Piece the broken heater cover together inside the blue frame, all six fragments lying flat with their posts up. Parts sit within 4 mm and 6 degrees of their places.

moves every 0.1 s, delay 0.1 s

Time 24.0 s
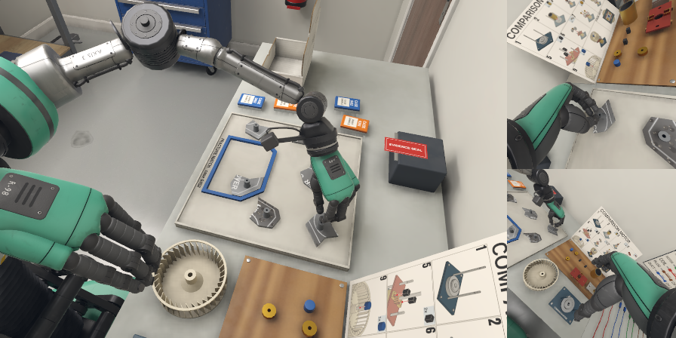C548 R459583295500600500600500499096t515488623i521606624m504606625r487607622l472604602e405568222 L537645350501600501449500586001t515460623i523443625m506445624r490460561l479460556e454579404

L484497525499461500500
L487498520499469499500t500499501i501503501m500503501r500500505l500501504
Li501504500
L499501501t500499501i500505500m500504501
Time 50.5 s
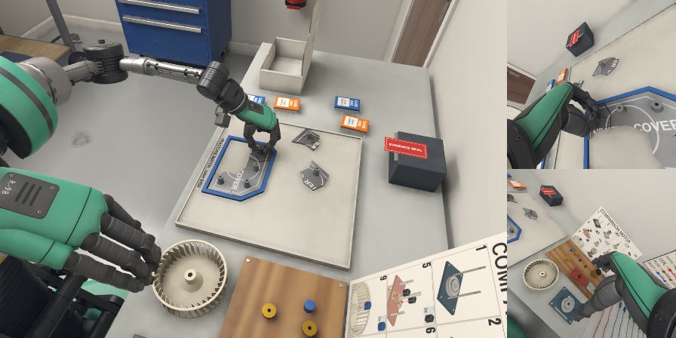C548 R459583295500600500600500499096t515488623i521606624m504606625r487607622l472604602e405568222 L508652404502600501400503496016t516470625i524440625m506438626r490459562l478460556e409617444

L500497500t500502500i500495500m500496500r500500502l500500502
L500493500t500507500i500493500m500492500r500500502
L500485500r500500502
L500476499500501500500l500501501
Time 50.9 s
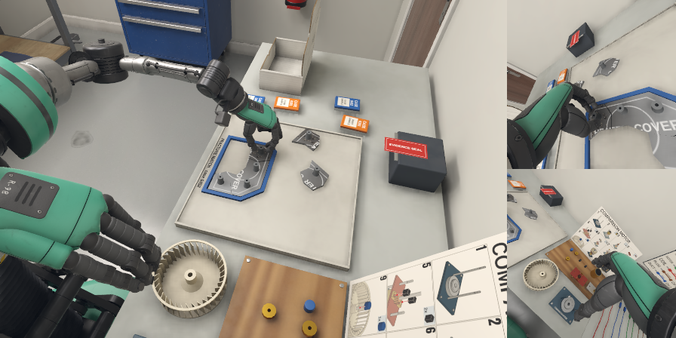C548 R459583295500600500600500499096t515488623i521606624m504606625r487607622l472604602e405568222 L508650404502600501400502496027t515474625i524433625m506432625r490459564l478460558e409616444

L506475497500506501500r500501501
L515481494500513501500
L521489491500518500500l501500501
L523495492500520500500e515424497
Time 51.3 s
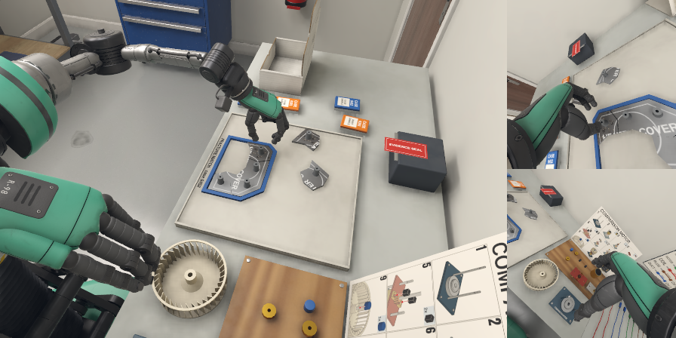C548 R459583295500600500600500499096t515488623i521606624m504606625r487607622l472604602e405568222 L512641402501600501400501509031t515477625i524431626m506430625r490460566l478461559e414602445

L524497493500520500500e520425487
L525499489499520500500
L529501486499524500500
L533505484500528500500
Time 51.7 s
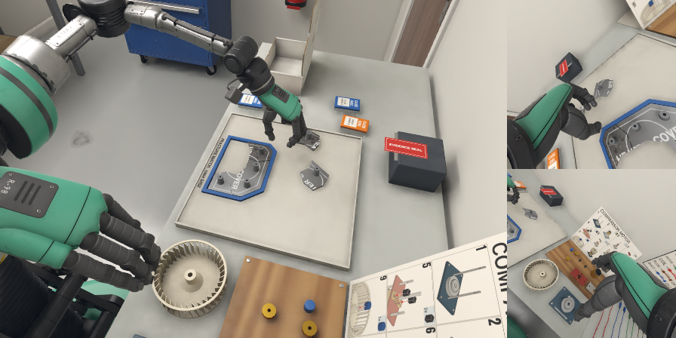C548 R459583295500600500600500499096t515488623i521606624m504606625r487607622l472604602e405568222 L522641398500600501408500539032t515477625i524431626m506430625r490460566l479461560e425578437

L536507480500530500500
L536509478499531500500
L531510479499528500500
L520508485499519500500
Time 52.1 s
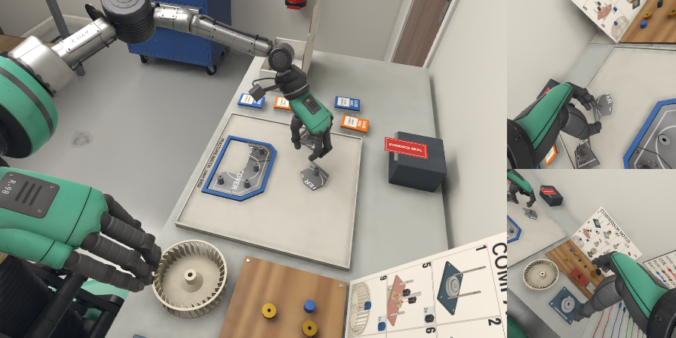C548 R459583295500600500600500499096t515488623i521606624m504606625r487607622l472604602e405568222 L537644389499600501434499575032t515477625i524431626m506430625r490460566l479461560e445581421

L509504492500510499500
L503501498
hold
hold
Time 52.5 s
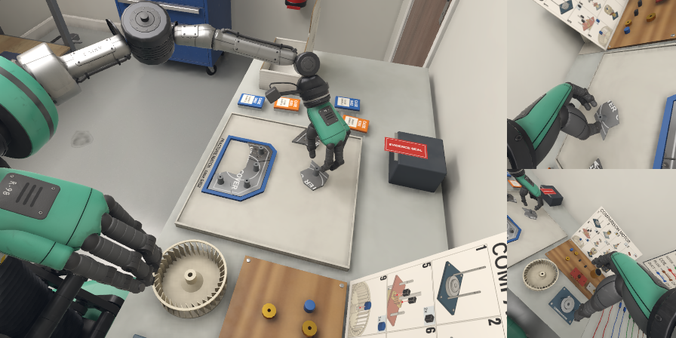C548 R459583295500600500600500499096t515488623i521606624m504606625r487607622l472604602e405568222 L541645386500600501444499583032t515477625i524431626m506430625r490460566l479461560e449584416

hold
hold
hold
hold
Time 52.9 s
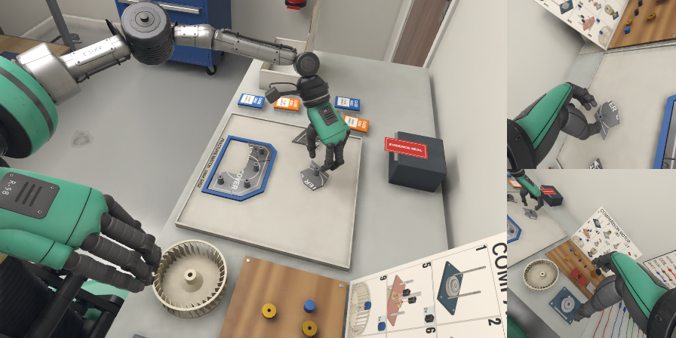C548 R459583295500600500600500499096t515488623i521606624m504606625r487607622l472604602e405568222 L541645386500600501444500583032t515477625i524431626m506430625r490460566l479461560e449584416

L499503500499500500500t500496500i500504500m500504500
L498507501t500495499i499502499m500502499l500500499
L499512501t500497500i500502500m500502500l500501500
L500514500t500495500i500505500m500504500
L499513500i500504500
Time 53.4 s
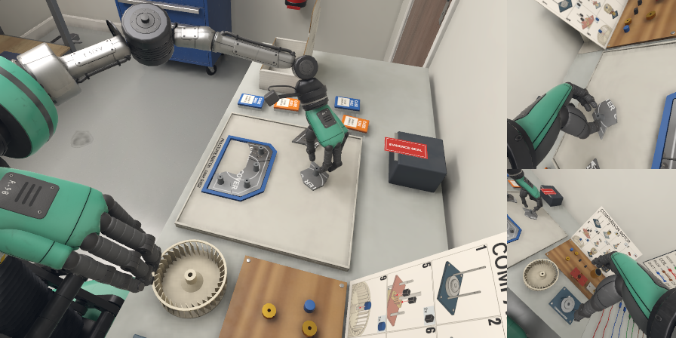C548 R459583295500600500600500499096t515488623i521606624m504606625r487607622l472604602e405568222 L541649387500600500444500583025t515473624i524433625m506432625r490460566l479461559e449586417

L499510500t500495500i500505500m500505500
Lt500495500i500505500m500505500
Lt500495500m500505500
Lt500495500i500505500m500505500
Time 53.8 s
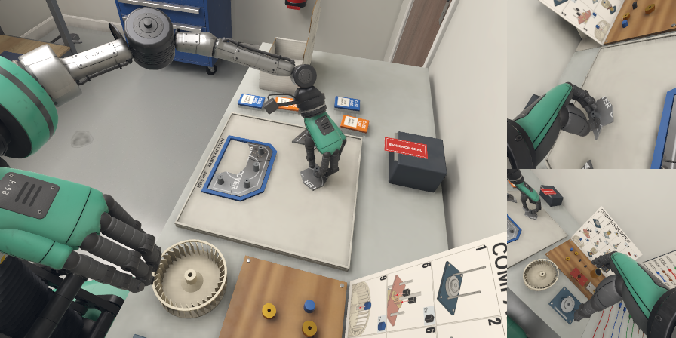C548 R459583295500600500600500499096t515488623i521606624m504606625r487607622l472604602e405568222 L541653387500600500444500583012t515466625i524440625m506439625r490460566l479461560e449587417

Lt500495500i500505500m500505500
L500500500t500500499i500505500m501500500
Lt500496498i499501499m500501499
Lt500494498i499501499m500502499r500499498l500499498
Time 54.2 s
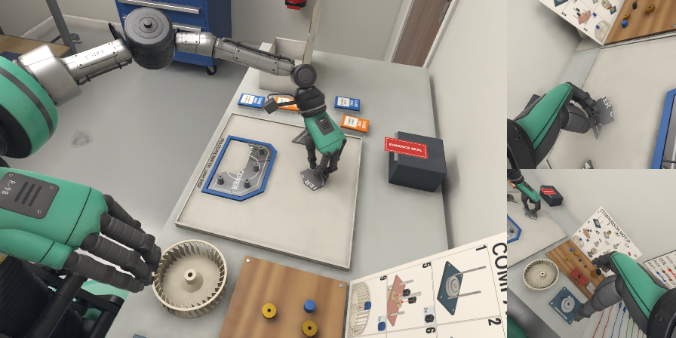C548 R459583295500600500600500499096t515488623i521606624m504606625r487607622l472604602e405568222 L541653386500600500444500583008t515465625i524444626m506441626r490460566l479461560e449587417

Lr500500497l501500497
Lr500500497l501500497
Lm500503499r500500497l500499498
Lr500499498
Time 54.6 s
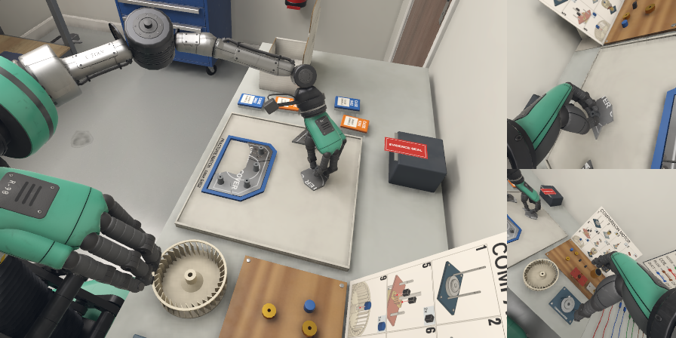C548 R459583295500600500600500499096t515488623i521606624m504606625r487607622l472604602e405568222 L541653387500600500444500583007t515464624i524443626m506441626r490460562l479461556e449587417

hold
L500498500
L500494500
L499488500
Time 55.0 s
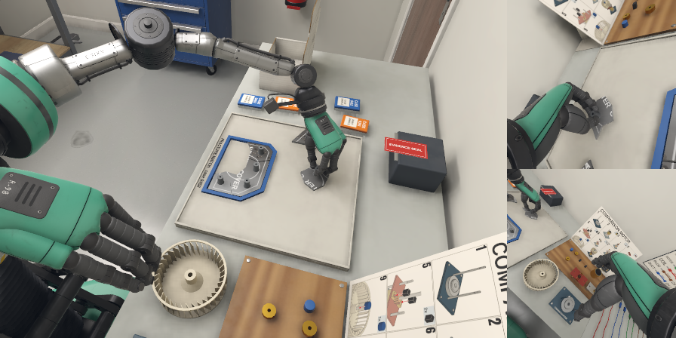C548 R459583295500600500600500499096t515488623i521606624m504606625r487607622l472604602e405568222 L541652387500600500444500583007t515464624i524443626m506441626r490459561l478460556e449587417

L499480500
L495478502500494500500
L488484504500485501500
L480491506500476500500
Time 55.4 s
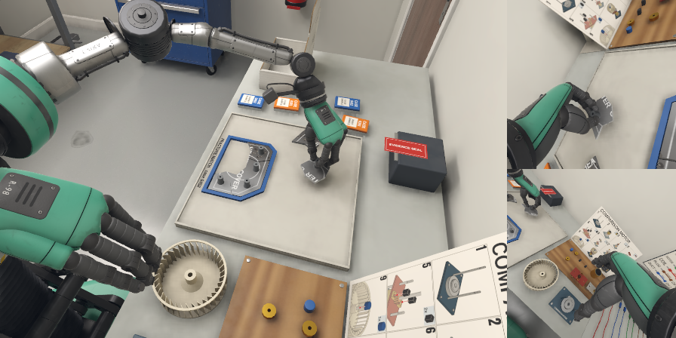C548 R459583295500600500600500499096t515488623i521606624m504606625r487607622l472604602e405568222 L539644387500600500436500577007t515464624i524443626m506441626r490459561l478460556e444581422

L475496506500470500500
L472499505500467500500e468474520
L472500503500467500500e474465507
L474499501500468500500e481452490
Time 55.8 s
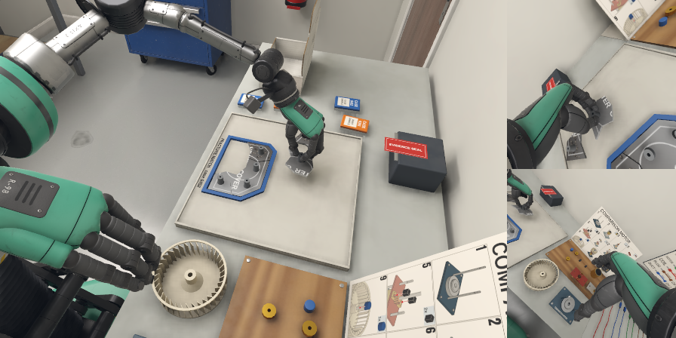C548 R459583295500600500600500499096t515488623i521606624m504606625r487607622l472604602e405568222 L527644390500600500408500539007t515464624i524443626m506441626r490459561l478460556e431570430

L474498503500468500500e487443473
L473498505500468501500e489448467
L473499506500468501500e490468478
L473500505501466501500e491489496
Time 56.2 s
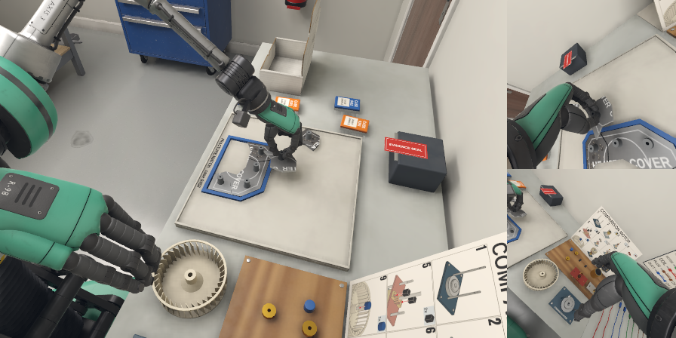C548 R459583295500600500600500499096t515488623i521606624m504606625r487607622l472604602e405568222 L515644391500600500400500493007t515464624i524443626m506441626r490459561l478460556e425550420

L469501505501461501500e493504509
L465500505500456501500e498510512
L463499504500453501500e504509505
L463499503501453501500e509505498
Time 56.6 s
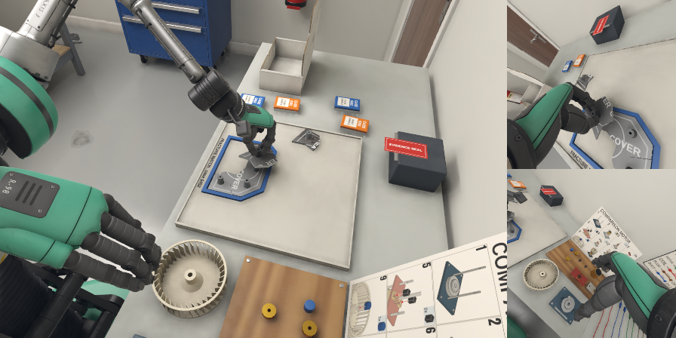C548 R459583295500600500600500499096t515488623i521606624m504606625r487607622l472604602e405568222 L501643394499600500423500436007t515464624i524443626m506441626r490459561l478460556e423552424

L465501502501457502500
L470500501500463502500e511502493
L479502501500475502500e509507499
L489505501500486502500e508509501
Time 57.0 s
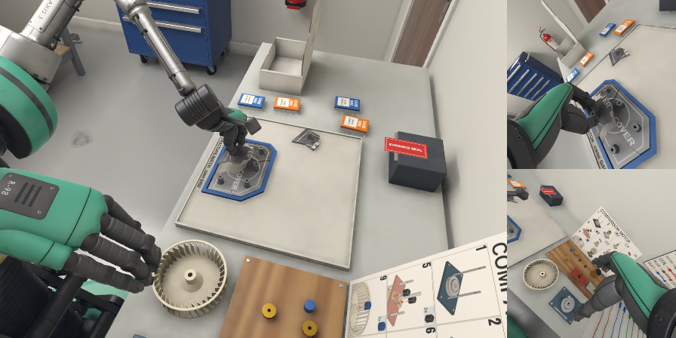C548 R459583295500600500600500499096t515488623i521606624m504606625r487607622l472604602e405568222 L489644394499600500465500406007t515464624i524443626m506441626r490459561l478460556e427553422

L495510501e508508500
L498512500500498501500e507506499
L500509499
L500506500
